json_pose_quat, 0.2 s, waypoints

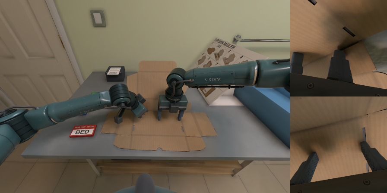R 472 -114 15, 1 0 -100, -2 -100 0, 84. L 514 9 28, 50 -35 -79, 77 59 22, 0. Base. Head 0 38. Camera 113 0 416, 79 0 -61, 0 -100 0
{"right": {"position": [0.472, -0.114, 0.015], "rotation": [0.001, 1.000, -0.010, 0.003], "gripper": 0.084}, "left": {"position": [0.514, 0.009, 0.028], "rotation": [0.320, 0.448, 0.834, -0.041], "gripper": 0.000}, "base": [0.000, 0.000, 0.000], "head": [0.000, 0.658]}

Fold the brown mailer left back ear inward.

{"right": {"position": [0.472, -0.114, 0.000], "rotation": [0.009, 1.000, -0.011, 0.002]}, "left": {"position": [0.509, 0.017, 0.030], "rotation": [0.324, 0.468, 0.819, -0.067]}}
